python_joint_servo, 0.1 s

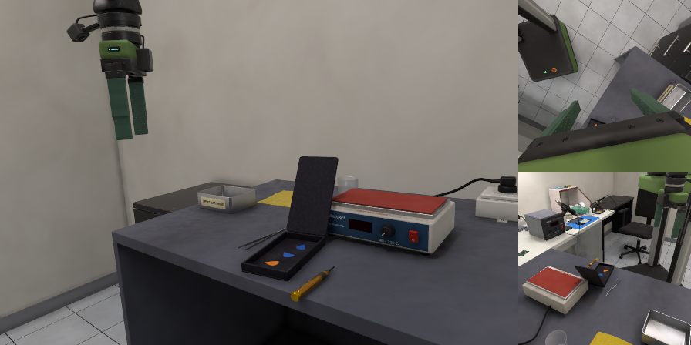R joints -62 113 0 -90 62, 345 560 235, 0 0 -100, 0 100 0, 110. Torso joints 791. Camera 511 -106 264, 8 98 -18, 99 -9 -6
arm.servo_j([-1.087, 0.113, 0.000, -1.571, 1.086])
arm.gripper.move(0.110)
torso.move(0.791)

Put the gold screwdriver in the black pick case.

arm.gripper.move(0.098)
